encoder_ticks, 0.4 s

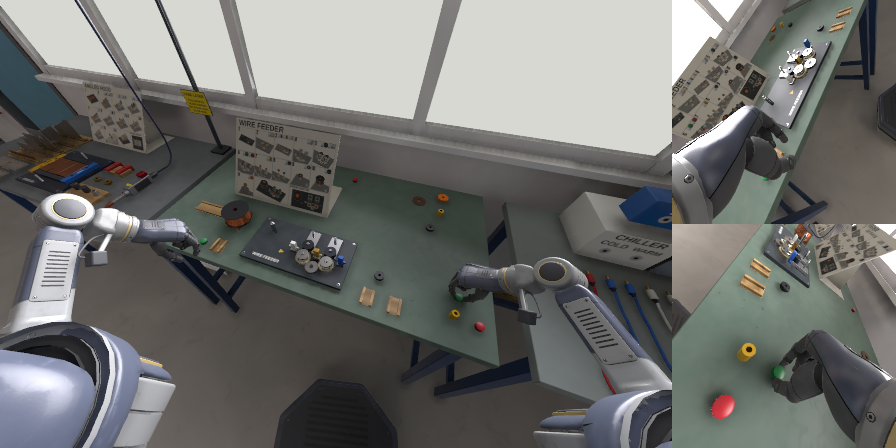R joints 87 56 -93 87 89 -68 -66, 417 -322 15, 0 0 -100, 49 87 0, 8, tips 15 29 124, 16 62 125, 7 43 72, -10 40 63, -21 39 57. L joints 87 57 -62 83 86 -94 -64, 402 438 132, 0 0 -100, -62 78 0, 11, tips 14 -28 124, 15 -66 125, 6 -43 74, -10 -40 66, -21 -40 59. Torso joints 632. Base. Head 6 49. Camera 109 8 640, 66 6 -75, 10 -100 0
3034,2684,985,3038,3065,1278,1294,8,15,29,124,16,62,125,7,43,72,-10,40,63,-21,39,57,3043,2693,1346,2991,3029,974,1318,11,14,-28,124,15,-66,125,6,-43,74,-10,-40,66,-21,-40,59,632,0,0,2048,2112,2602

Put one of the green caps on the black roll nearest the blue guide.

3034,2713,993,3064,3089,1269,1319,0,16,45,120,17,50,121,7,44,67,-10,40,58,-21,39,54,3043,2695,1348,2992,3031,972,1320,12,15,-28,124,15,-66,125,6,-44,74,-10,-40,65,-21,-40,59,630,0,0,2048,2111,2602
